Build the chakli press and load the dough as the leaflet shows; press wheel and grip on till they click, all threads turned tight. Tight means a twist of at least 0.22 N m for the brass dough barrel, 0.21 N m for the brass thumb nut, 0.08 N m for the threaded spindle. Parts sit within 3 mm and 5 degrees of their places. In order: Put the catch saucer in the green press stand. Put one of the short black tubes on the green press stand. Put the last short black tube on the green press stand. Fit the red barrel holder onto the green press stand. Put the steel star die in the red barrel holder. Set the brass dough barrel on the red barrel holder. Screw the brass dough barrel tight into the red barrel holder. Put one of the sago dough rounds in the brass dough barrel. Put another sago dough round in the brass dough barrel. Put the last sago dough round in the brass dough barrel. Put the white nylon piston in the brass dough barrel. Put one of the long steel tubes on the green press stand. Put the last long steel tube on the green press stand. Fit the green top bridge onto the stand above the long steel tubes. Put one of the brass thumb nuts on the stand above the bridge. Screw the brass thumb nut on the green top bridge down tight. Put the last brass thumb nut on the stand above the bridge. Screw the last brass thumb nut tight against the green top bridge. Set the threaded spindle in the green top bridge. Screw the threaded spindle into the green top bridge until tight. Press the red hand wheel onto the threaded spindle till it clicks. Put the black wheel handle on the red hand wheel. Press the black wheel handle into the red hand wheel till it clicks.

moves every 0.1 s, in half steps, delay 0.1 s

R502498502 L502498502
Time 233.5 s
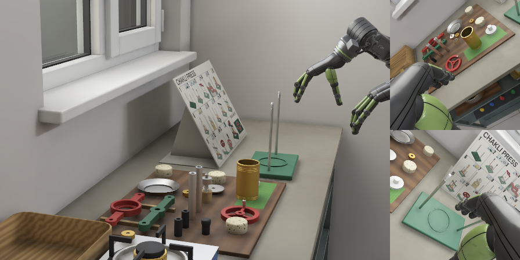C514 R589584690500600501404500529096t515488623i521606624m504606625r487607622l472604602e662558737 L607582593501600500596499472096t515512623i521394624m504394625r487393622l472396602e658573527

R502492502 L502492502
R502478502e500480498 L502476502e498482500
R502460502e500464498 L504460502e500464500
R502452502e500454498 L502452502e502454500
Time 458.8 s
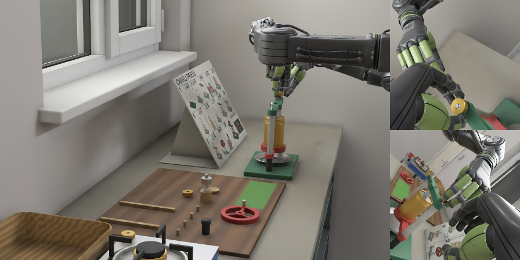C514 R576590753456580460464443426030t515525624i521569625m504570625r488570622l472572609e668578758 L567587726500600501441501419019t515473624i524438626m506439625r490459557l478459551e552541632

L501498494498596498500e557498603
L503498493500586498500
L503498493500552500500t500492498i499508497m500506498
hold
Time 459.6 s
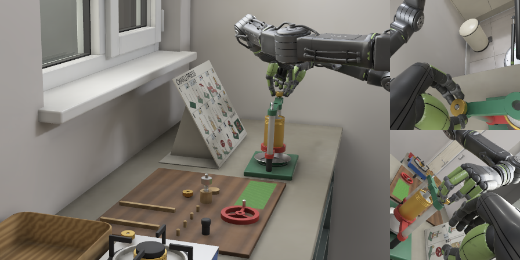C514 R576590753456580460464443426030t515525624i521569625m504570625r488570622l472572609e668578758 L568587725502600500402502482019t514474624i524440625m506439625r490457556l478459551e564542654

hold
hold
L501498496500500500500
hold
hold
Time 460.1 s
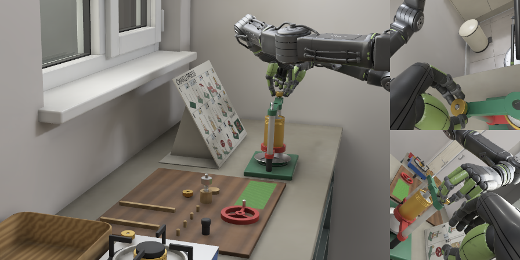C514 R576590753455580460464443426030t515525624i521569625m504570625r488570622l472572609e668578758 L568587726503600500402502483019t514474624i525440626m506440625r490457556l478459551e565542655

hold
L501498496500498502500t502488497i498507498m500506498
L499498496500490502500t501495499i499503499m500503499
L499498496500460500500t500501500i500499500m500499500
L499498496500426500500t500503500i500498500m500497500
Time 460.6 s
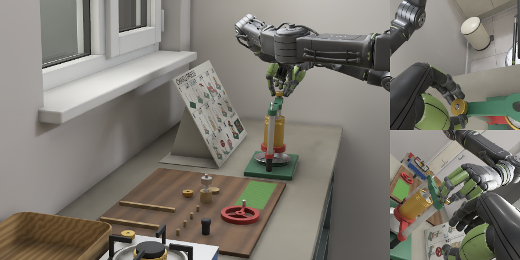C514 R576590753455580460464443426030t515525624i521569625m504570625r488570622l472572609e668578758 L568587726502600500403501476020t514474624i525439626m506439625r490457556l478459551e564542653

L497498496502408500500t500504500i500496500m500495500e446506403
L497498496502402500500t500504500
L502496498502406500500t500501500e467468427
L504496499502414500500t500499500i500499500
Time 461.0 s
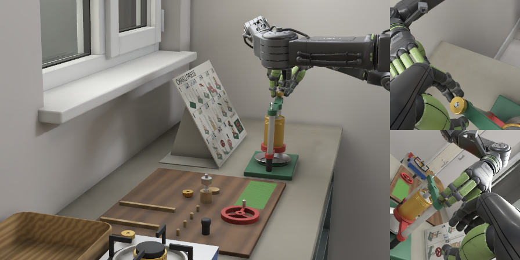C514 R576590752456580460463443426030t515525624i521569625m504570625r488570622l472572609e668578758 L567588725501600500446501416029t514478624i525435626m506434625r490457556l478459551e552540631

L502496500502422500500e491446463
L500498500502424500500
L500498498502426500500t501498500i500497500m500499500r500502504l500500502
L502498498502426498500i499497499m500498500l500501503e504488507
